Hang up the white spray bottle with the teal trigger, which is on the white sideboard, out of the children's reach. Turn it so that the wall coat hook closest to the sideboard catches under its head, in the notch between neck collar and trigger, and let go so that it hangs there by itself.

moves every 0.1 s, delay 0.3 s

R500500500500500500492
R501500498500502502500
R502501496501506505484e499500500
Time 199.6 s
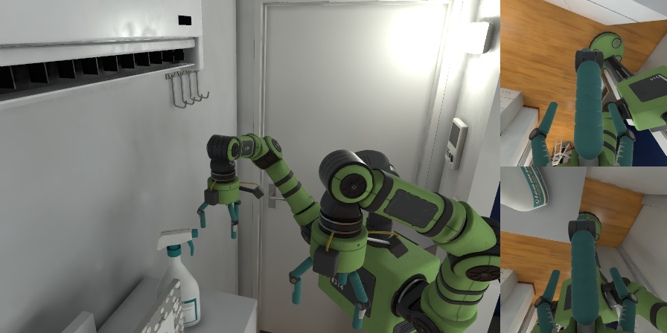C521 R482626459500600500452500588102e512592518 L534606365500600500452500588102e594584373

R503501491501512511500e499500499
R504501487501519516492e501498497
R505502482500524521500e504496494
R506502478499529525492e508492490
R506502476497531528500e510489486
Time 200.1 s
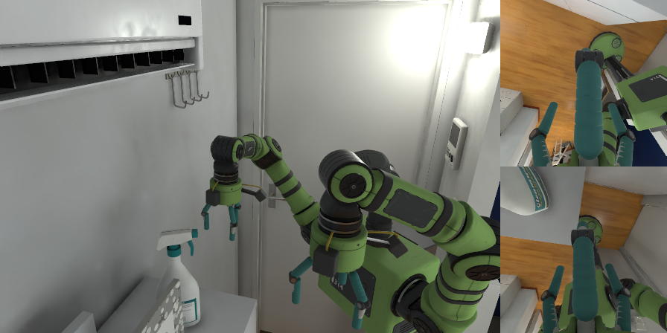C521 R483627457494600501458497591083e512592518 L534606365500600500452500588102e594584373

R505501475494532530500e510489483
R505501475492531531500e512488480
R504501474489530531500e510489476
R502501474487529531500e514487473
R501501473485527532500e511489469
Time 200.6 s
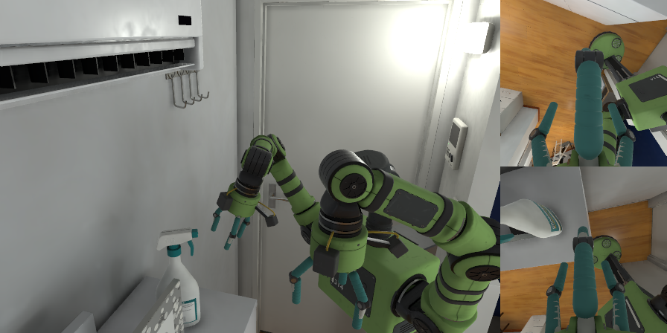C521 R485627449463593507497492600070e514589514 L534606365500600500452500588102e594584373

R500501473483526532500e512490467
R499501473481524533500
R497501473479522533500
R496501474478520533500
R494501474476518533500e517496457
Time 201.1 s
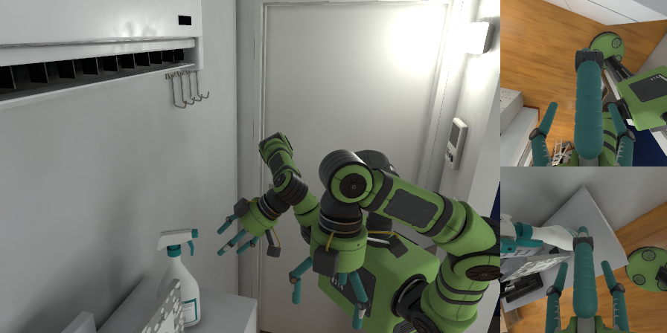C521 R486628440432572512532515594070e519585504 L534606365500600500452500588102e594584373

R493501474475516534500e511501455
R491501474474513534500
R490500474473511534500
R489500476474508533500
R489500479475506530500
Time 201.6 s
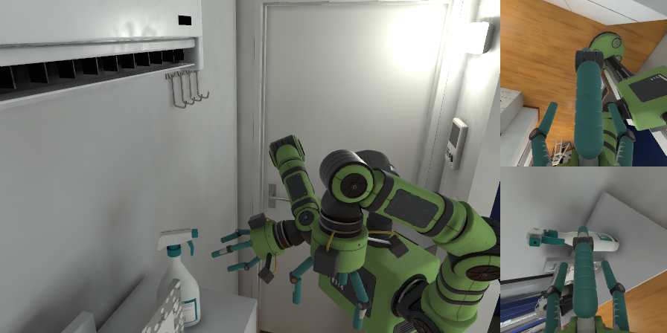C521 R484628430410541516539556573070e526582489 L534606365500600500452500588102e594584373

R490500482479503526500
R492500486483502521500
R494500491488500515500
R497500495493500509500
hold
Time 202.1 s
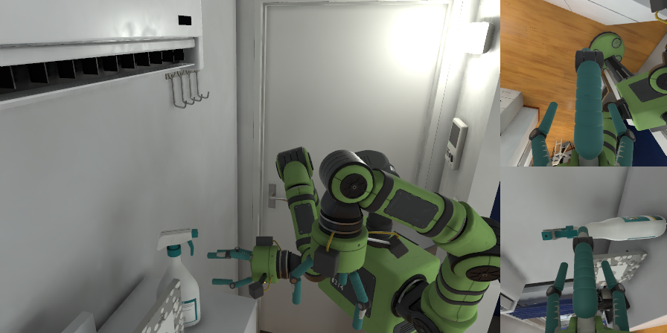C521 R480628422402511517518585549070e530585472 L534606365500600500452500588102e594584373

R500500499
hold
hold
R498501500
R491507501500501500500
R483512503500502500500
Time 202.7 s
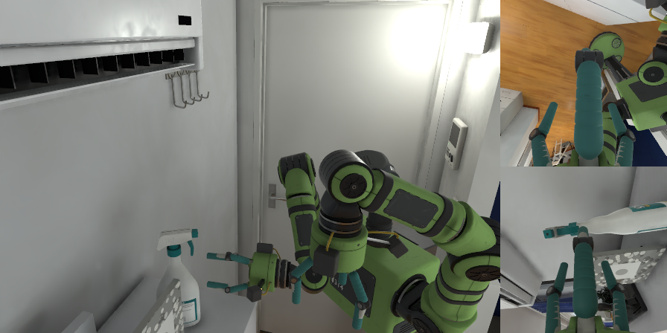C521 R479628419401500517507591540070e531588467 L534606365500600500452500588102e594584373

R472512505499503500500
R465508506499504499500
R460504507499505499500
R459501507499506499500
R461500508500507500500
R465500508500508501500
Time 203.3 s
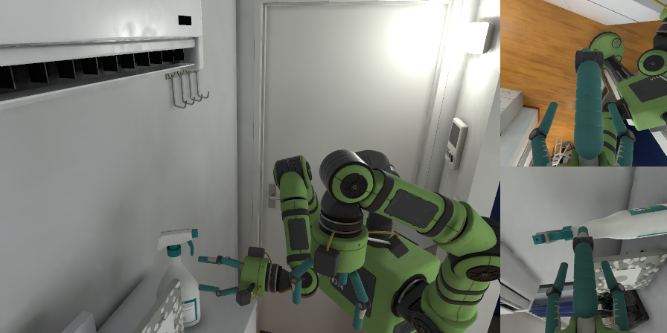C521 R472631420402500519508592539070e527590466 L534606365500600500452500588102e594584373

R471500507500510501500
R477500505499511500494
R484500504499513500500
R489500503499513500500
R494499502500513500500
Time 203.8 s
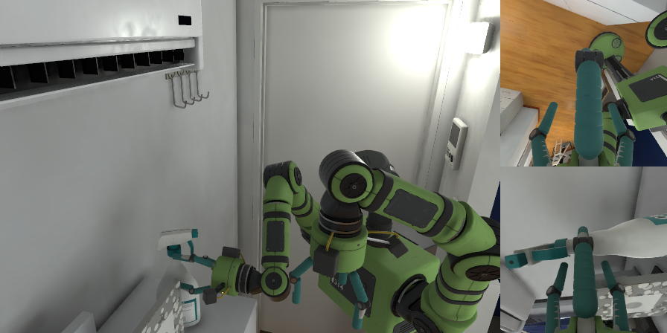C521 R459632423404500527511592538070e521593465 L534606365500600500452500588102e594584373

R498499501500511500492
R499499501500508500500
R500500501500505500500
hold
hold
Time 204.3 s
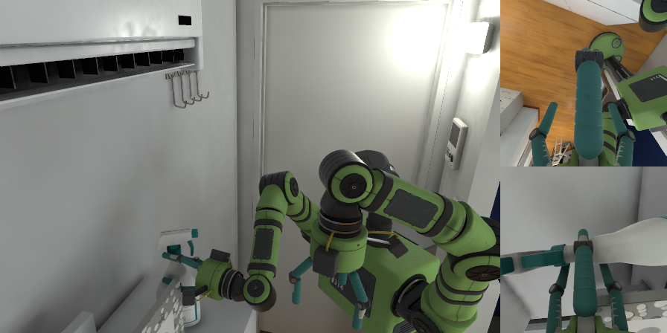C521 R453631424410501544518592534056e518598460 L534606365500600500452500588102e594584373

hold
R500500500500501500460
R500500499500500500460
R500500499500500500460
R500500499499500501490
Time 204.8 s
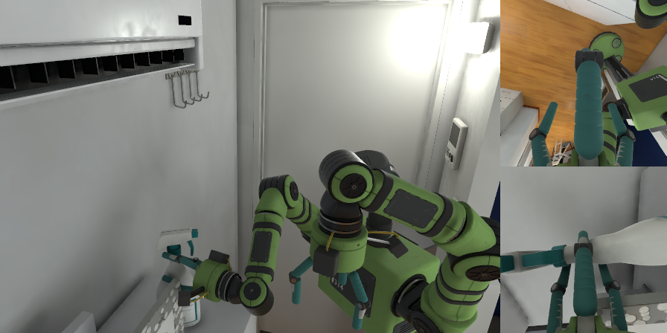C521 R453631425412501548519592534056e518600458 L534606365500600500452500588102e594584373

R500500500499500501490
R500500499499500501490
hold
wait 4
R501493499
R502484499
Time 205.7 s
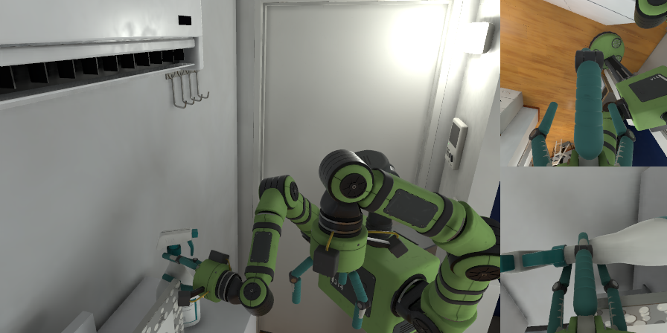C521 R453631425412501548519592534051e518600458 L534606365500600500452500588102e594584373

R504468499499496500500
R506451502500491500500e517471526
R509436510500485500500
R511428520500480501500e512459569
R512428535499477501500e498466593
R511435548499475500500e483481612
R509446560499475500500e472501625
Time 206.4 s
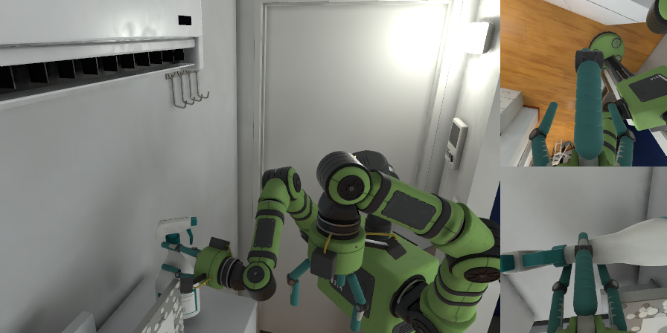C521 R454621424409502542518592534051e522593464 L533606365500600500452500588102e594584373

R508456568499474500500e466524630
R508462574499475501500e468545629
R509466576498475501500e471564622
R509467577498475501500e478579609
R509468577498475501500e485587594
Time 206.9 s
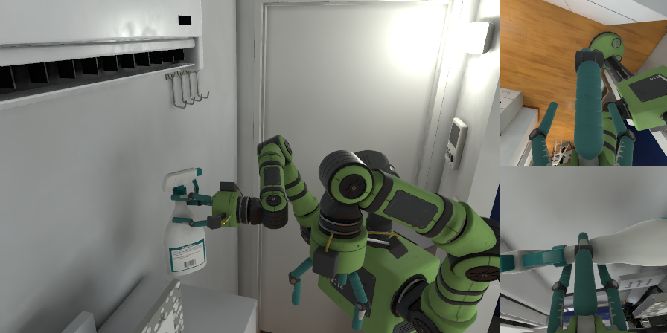C521 R457598441401504512508592537051e516586503 L533606365500600500452500588102e594584373

R507468578499475502500e495588579
R506467579499476502500
R506467579499475502500
R506466578498475501500
R506465577498475501500
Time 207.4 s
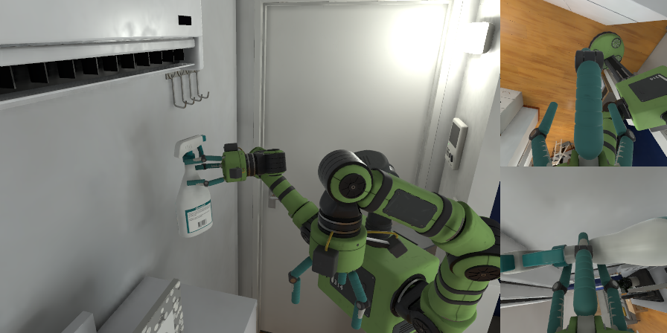C521 R460587469402505479497593536051e508613544 L533606365500600500452500588102e594584373

R505463574498475502500
R503465568498477502500
R500468559498479502500e501503501
R498474546498484502500e498495497
R497479534499488501500e496491494
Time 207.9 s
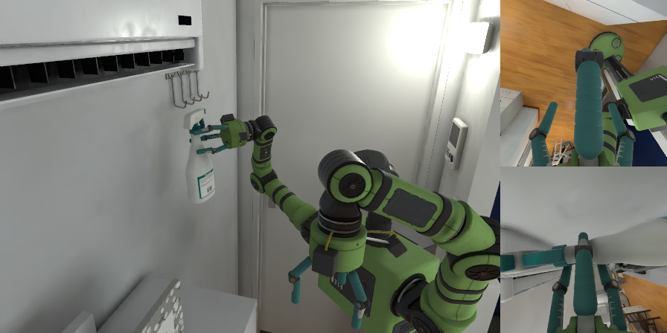C521 R461575498414505449486594532051e514634560 L533606366500600500452500588102e594584373

R498486519499492501500
R500491508
hold
hold
hold
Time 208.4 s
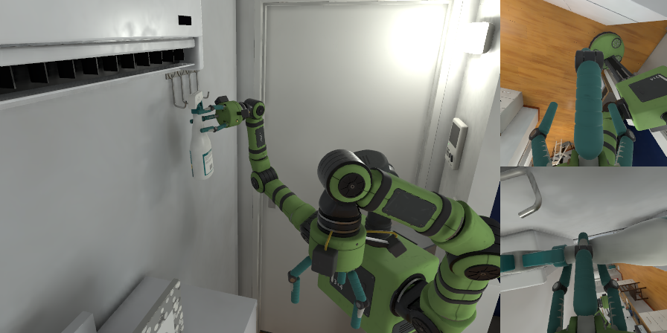C521 R460566517427503431479594526051e514633559 L533606366500600500452500588102e594584373

hold
hold
hold
R502497499
R503497498
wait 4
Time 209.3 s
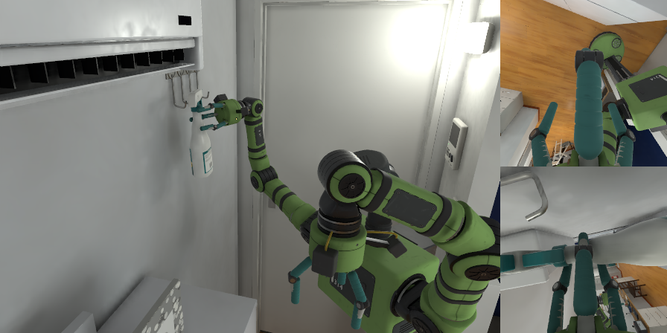C521 R460565517429503430478594526051e513632559 L533606365500600500452500588102e594584373

R497499503500503501500
R492500506501506501500
R486501510502509501500
R482501511502510501500
R479501511501509501500
R478500510501507501500
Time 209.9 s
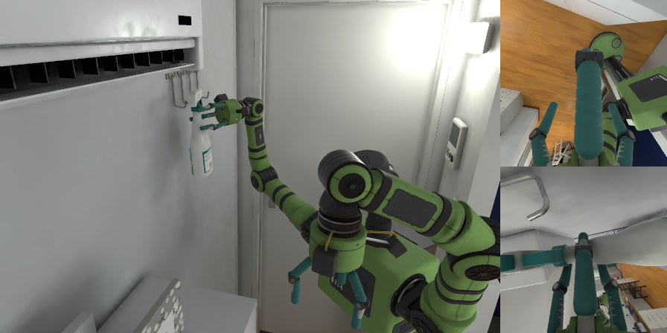C521 R459565518427503432479594526051e513632559 L533606365500600500452500588102e594584373

R477500509
R477499508
R479498507
R482498506500501501500
R486498504
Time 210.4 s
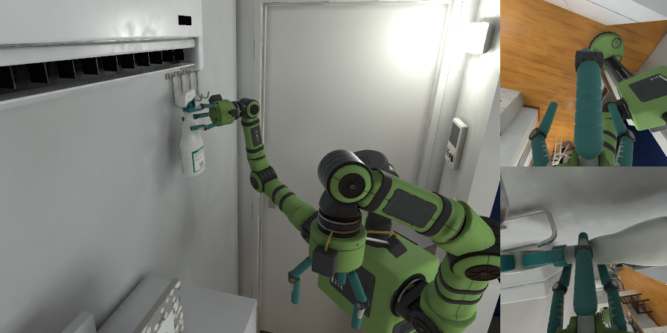C521 R451566522420503440481593530051e513632558 L533606365500600500452500588102e594584373

R491499503
R496500501502500500500
R500504501504500499500
R502508501506500498500
R503511502508500498500
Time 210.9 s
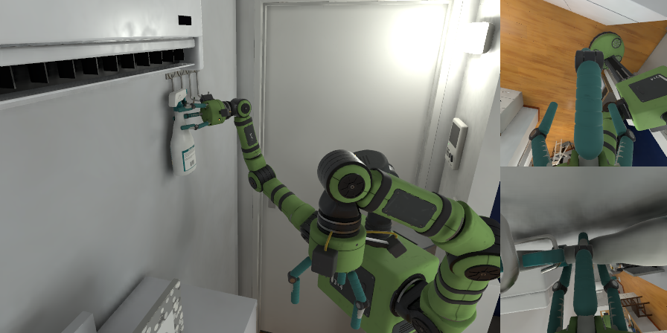C521 R444566524420503441481593531051e511631557 L533606366500600500452500588102e594584373

R504512503509499498500
R504512503509499498500
R504511503508499498500
R504509502507499498500
R503506501506500499500
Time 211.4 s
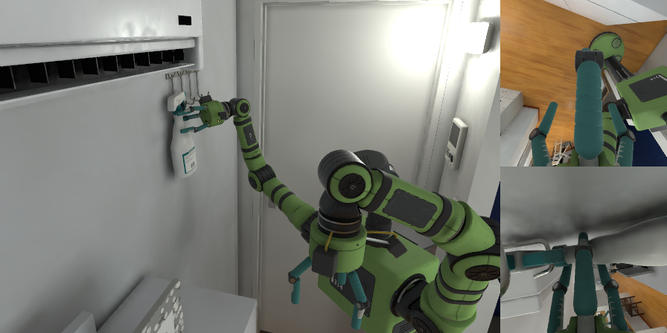C521 R444569525420510441483591538051e511630557 L533606365500600500452500588102e594584373

R503504501
R502501500503500500500
hold
hold
hold
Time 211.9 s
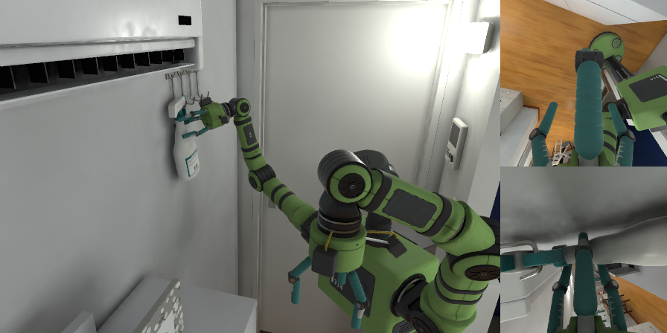C521 R444573526421517441485588545051e511630557 L533606366500600500452500588102e594584373

hold
R502500499500500500510
R502500498500500500507
hold
R501501499
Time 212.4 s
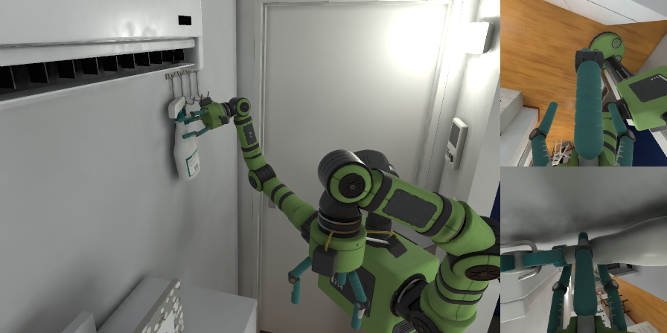C521 R444574526421518442485587547051e511630557 L533606365500600500452500588102e594584373

R503500502
R506499504
R511498507
R515497510
R521495514
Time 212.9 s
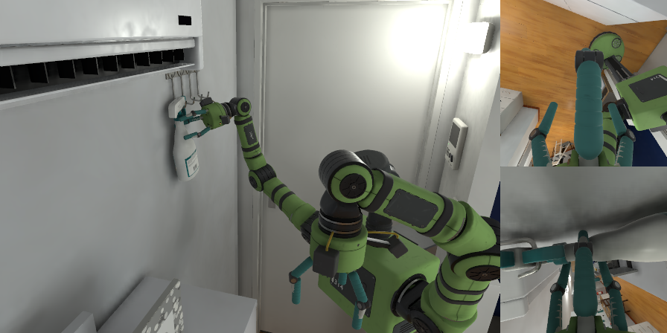C521 R445574526421518442485587547058e511630557 L534606365500600500452500588102e594584373

R525494517499500501500
R530492520497500505500
R532491523494500509500
R534491525491500512500
R534490526490500514540
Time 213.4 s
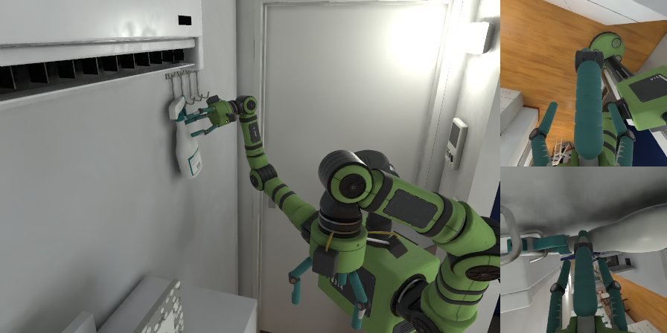C521 R451572531421517441485587546058e513630558 L534606365500600500452500588102e594584373

R531491523491500513540
R526492519492500511539
R518495512
hold
hold
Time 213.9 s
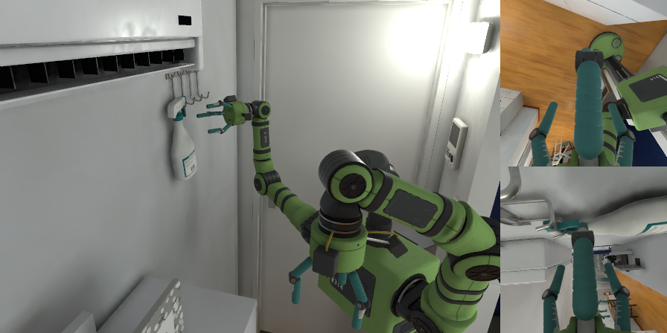C521 R463569540419499441471588537095e516637562 L534606365500600500452500588102e594584373

hold
hold
hold
hold
hold
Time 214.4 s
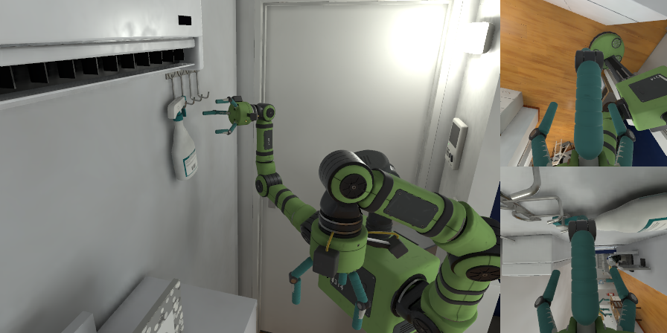C521 R467568542420493441468588534102e518640564 L534606365500600500452500588102e594584373

R499500500
R498501501
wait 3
R500500500
hold
hold
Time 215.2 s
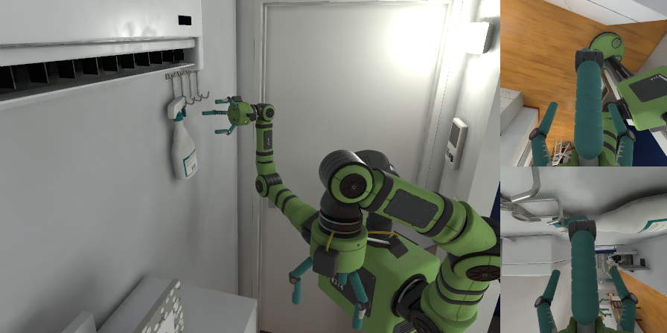C521 R466568542420493441468588534102e518640564 L534606365500600500452500588102e594584373

hold
hold
hold
hold
hold
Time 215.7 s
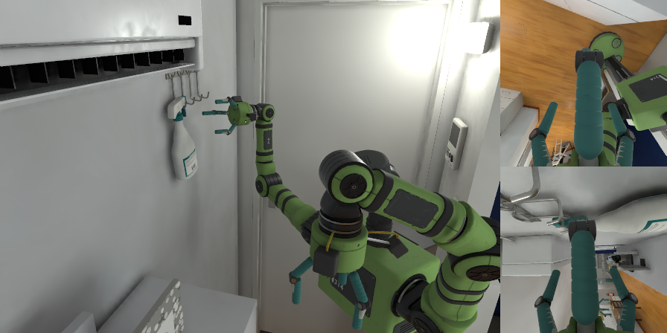C521 R466568542420493441468588534102e518641564 L534606365500600500452500588102e594584373

hold
hold
hold
hold
hold
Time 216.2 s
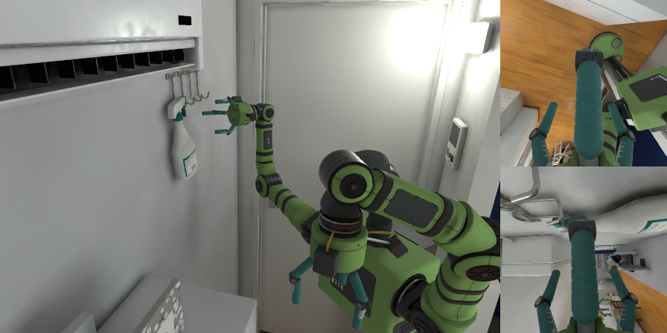C521 R466568542420493441468588534102e518641564 L534606365500600500452500588102e594584373

done
